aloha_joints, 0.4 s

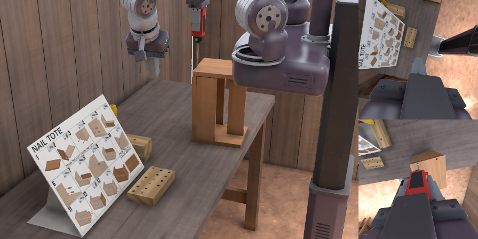R joints 22 25 9 115 0 30 -21, 394 -322 1217, 2 -1 -100, 0 -100 1, 46. L joints 31 11 22 122 35 42 -147, 317 245 1237, 4 -42 -90, -100 -7 -1, 0. Torso joints 976. Base. Camera -185 1350 1663, 33 -84 -42, -93 -36 0
[0.542, 0.186, 0.380, 2.137, 0.606, 0.736, -2.561, 0.00, 0.380, 0.441, 0.156, 2.001, -0.008, 0.524, -0.373, 0.49, 0.976, 0.000, 0.000, 0.000]

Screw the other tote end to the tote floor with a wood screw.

[0.537, 0.186, 0.377, 2.136, 0.605, 0.738, -2.554, 0.00, 0.382, 0.464, 0.167, 1.993, -0.006, 0.508, -0.375, 0.38, 0.975, 0.000, 0.000, 0.000]
